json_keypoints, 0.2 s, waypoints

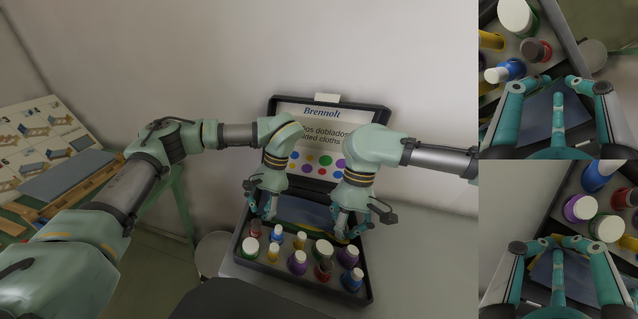R 457 -132 44, -24 -9 -97, -3 100 -8, 15, tips 0 -16 146, 13 8 145, -14 8 145. L 450 84 47, -24 8 -97, -1 100 9, 27, tips 0 21 146, 19 -11 146, -18 -10 146. Base. Head 20 36. Camera 109 30 479, 76 28 -59, 34 -94 0
{"right": {"points": [486.2, -121.1, 160.1, 457.8, -149.4, 45.7, 456.7, -114.4, 42.7], "thumb": [0.0, -15.5, 145.5], "index": [13.3, 7.6, 145.2], "middle": [-13.8, 7.7, 145.5]}, "left": {"points": [478.8, 74.3, 162.9, 449.9, 107.3, 48.8, 450.3, 60.8, 44.8], "thumb": [0.0, 21.2, 146.4], "index": [18.7, -10.8, 146.3], "middle": [-18.4, -10.4, 146.1]}, "base": [0.0, 0.0, 0.000], "head": [0.349, 0.629]}

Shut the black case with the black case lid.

{"right": {"points": [486.3, -120.8, 161.0, 458.0, -150.2, 46.6, 456.7, -112.9, 43.5], "thumb": [0.0, -15.5, 145.4], "index": [13.8, 7.7, 145.4], "middle": [-15.3, 8.8, 146.2]}, "left": {"points": [478.7, 74.2, 162.7, 449.9, 107.1, 48.6, 450.3, 60.8, 44.6], "thumb": [0.0, 21.1, 146.3], "index": [18.9, -10.9, 146.2], "middle": [-18.9, -10.6, 146.0]}}
